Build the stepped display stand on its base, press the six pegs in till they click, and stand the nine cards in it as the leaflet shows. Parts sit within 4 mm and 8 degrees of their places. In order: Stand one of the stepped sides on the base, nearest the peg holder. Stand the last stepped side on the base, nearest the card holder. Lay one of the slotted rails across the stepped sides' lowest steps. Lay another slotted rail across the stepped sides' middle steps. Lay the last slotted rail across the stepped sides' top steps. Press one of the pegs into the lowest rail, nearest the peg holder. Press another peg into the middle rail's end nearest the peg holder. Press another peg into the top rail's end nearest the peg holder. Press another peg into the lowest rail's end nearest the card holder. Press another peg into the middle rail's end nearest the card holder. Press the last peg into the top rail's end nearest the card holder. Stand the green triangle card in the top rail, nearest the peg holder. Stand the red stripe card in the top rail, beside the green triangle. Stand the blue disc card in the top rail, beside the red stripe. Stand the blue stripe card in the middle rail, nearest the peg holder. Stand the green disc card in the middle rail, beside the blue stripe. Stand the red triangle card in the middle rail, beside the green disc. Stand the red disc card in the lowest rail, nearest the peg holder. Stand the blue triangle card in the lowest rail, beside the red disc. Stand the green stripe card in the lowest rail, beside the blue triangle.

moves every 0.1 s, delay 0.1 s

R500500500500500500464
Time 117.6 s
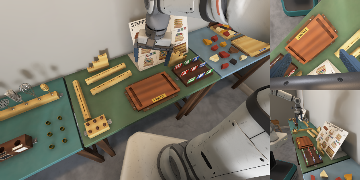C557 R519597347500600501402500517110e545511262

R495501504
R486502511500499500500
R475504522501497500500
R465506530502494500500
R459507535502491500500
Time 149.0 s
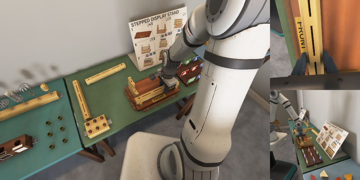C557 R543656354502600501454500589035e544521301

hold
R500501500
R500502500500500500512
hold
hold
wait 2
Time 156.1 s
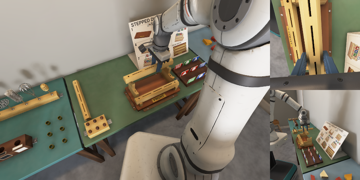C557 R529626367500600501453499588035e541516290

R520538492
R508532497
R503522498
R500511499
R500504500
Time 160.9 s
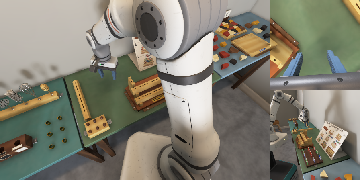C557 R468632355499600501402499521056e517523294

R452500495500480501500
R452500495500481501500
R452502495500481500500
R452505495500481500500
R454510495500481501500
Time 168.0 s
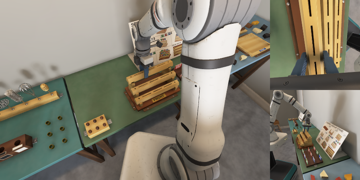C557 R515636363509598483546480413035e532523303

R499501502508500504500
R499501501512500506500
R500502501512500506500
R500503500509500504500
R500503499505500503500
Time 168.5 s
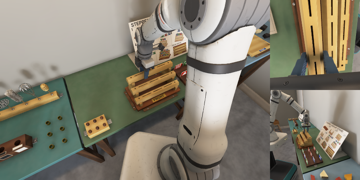C557 R515638364502600496547496412035e534520298

hold
hold
hold
R501500500
R501502500500500500512
hold
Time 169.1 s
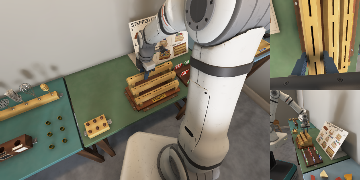C557 R515639364499600501547501412035e535519296

hold
hold
hold
hold
R500490500
R498480498
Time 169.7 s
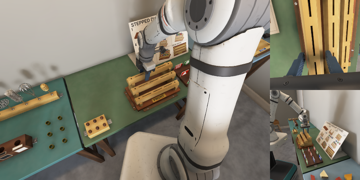C557 R515639364499600501547501412047e535520297

R490474490500503500500
R481475481500508500479
R472484472500516500500
R468493467500523500500
R466500466499527500500
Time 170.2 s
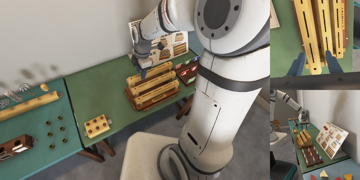C557 R510629359499600501540501408047e535516286

R466502467499528500500
R466504467500529500500
R466504466500529501500
R466504466500529501500
R467504466499529501500
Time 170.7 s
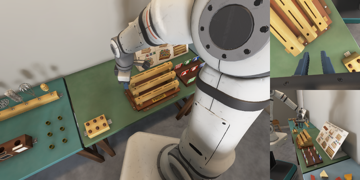C557 R491630340500600501487501401026e532514278

R467505467499529500500
R467506467499529500500
R467508467500529500500
R467511467500529501500
R469518469499529501500
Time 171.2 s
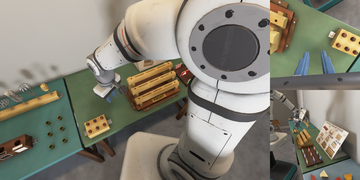C557 R474633322500600501440501420026e527514275

R472524473499527501500
R478530480499521501500
R485532486500515501500
R493528493500508500500
R497520497
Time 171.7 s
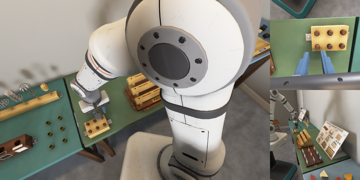C557 R461645310499600501413500451026e515518277

R500511499
R500504500
hold
hold
R500506500
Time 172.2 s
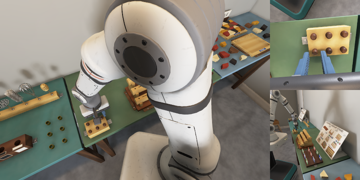C557 R460651309499600500412500453026e510520279

R500513501
R500515501
R500511500
R500506499
hold
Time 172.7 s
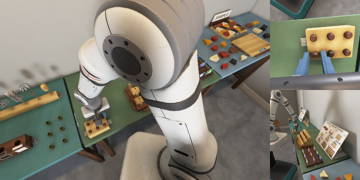C557 R460656309500600500412500453026e507522281

hold
R500499500500500501474
hold
hold
hold
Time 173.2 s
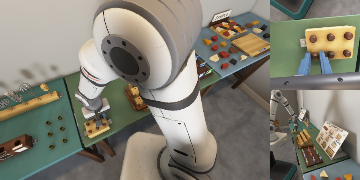C557 R460656309499600500412499453015e507522281

hold
hold
R500490500
R500479500
R502465500
R505458500
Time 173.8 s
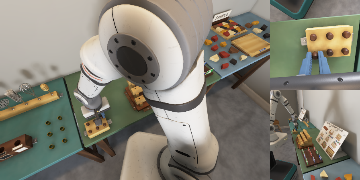C557 R460652309499600500412499453014e510520279

R517456501
R530460501
R542471502
R548482503
R552492506
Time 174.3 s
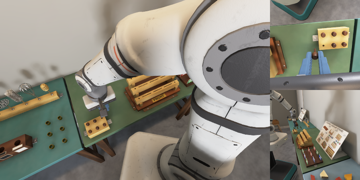C557 R471633310498600500412498453014e529513269

R552497510
R546500521
R539502533
R535505541
R533508542
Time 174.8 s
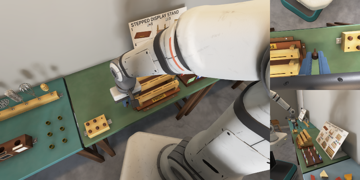C557 R493630316498600500412498453014e541511264

R528513536
R521518529
R512520517501500499500
R504518507
R500511501
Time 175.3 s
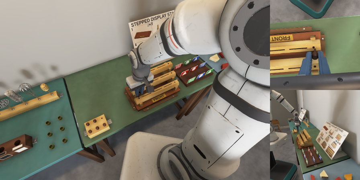C557 R508637334499600500412499453014e537513275

R500504500
hold
hold
hold
R500502501
R500504501
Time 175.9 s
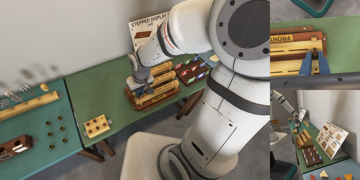C557 R508640335499600501412500453014e536513277

R500506501500501500500
R500506500
R500506500
R500506500
R500506500
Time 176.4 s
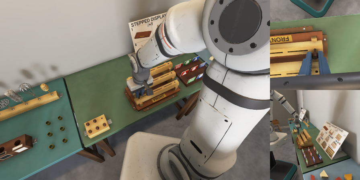C557 R508643335499600501411500454014e535514280

R500506500
R500506500
R500506500
R500507500
R500507500
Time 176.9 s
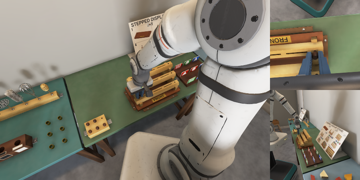C557 R508646335499600501411500454014e534515282

R500507500
R500508500
R500509500
R500510500
R500511500500500500500
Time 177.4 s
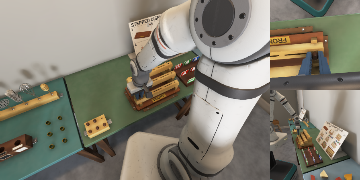C557 R508648335499600501411500454014e533516284

R500510500
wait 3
R500503500
R500504500
hold
R500505500
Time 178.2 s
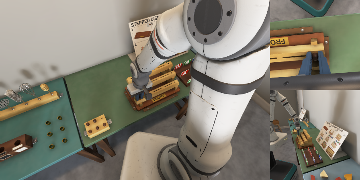C557 R508651335499600501411500454014e532516287

R500506500
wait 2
R500502500500500500512
R500499500
hold
R500499500
hold
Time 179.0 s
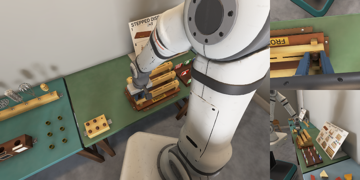C557 R508650335499600501411500454026e532516286

hold
R500491499
R497482497
R486479489
R474483479
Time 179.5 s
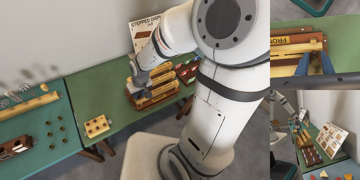C557 R507646334499600502411500454026e533515283

R464491472
R461496469
R459500467499500500500
R459502467
R459504467
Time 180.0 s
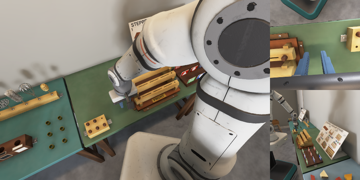C557 R490642321500600502411500454026e531514275

R459505467499499501500
R459509468
R462514470
R471522477
R481527486
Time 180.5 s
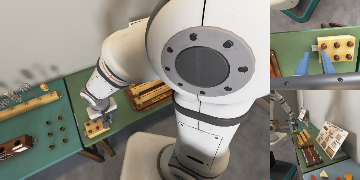C557 R468647303499600501412500453026e520516273

R491525493
R497519498
R500509499
R500503500
hold
